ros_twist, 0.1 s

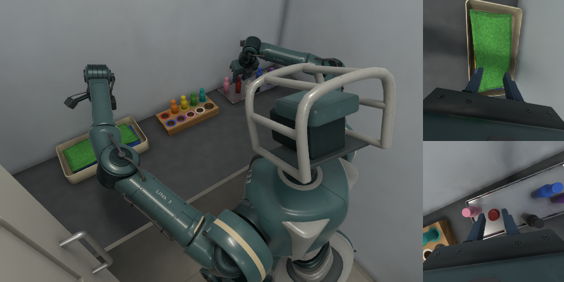R 534 -412 81, 35 -16 -92, -40 -91 0, 37. L 647 189 154, 23 14 -96, 91 -39 16, 44. Base. Camera -73 391 781, 47 -47 -75, -72 -69 -2

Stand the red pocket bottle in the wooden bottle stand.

right_twist: {linear: {x: 0.000, y: 0.000, z: 0.000}, angular: {x: 0.00, y: 0.00, z: 0.00}}
right_gripper: {position: 0.031}
left_twist: {linear: {x: 0.000, y: 0.000, z: 0.000}, angular: {x: 0.00, y: 0.00, z: 0.00}}
left_gripper: {position: 0.044}
cmd_vel: {linear: {x: 0.000, y: 0.000}, angular: {z: 0.00}}
